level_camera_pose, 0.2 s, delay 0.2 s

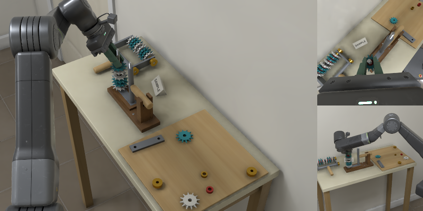R -132 958 1195, 53 84 -12, -21 0 -98, 18. Camera 1102, 0 70 72, 100 0 0
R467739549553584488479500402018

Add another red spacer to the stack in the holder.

R467739549553584489479500402066
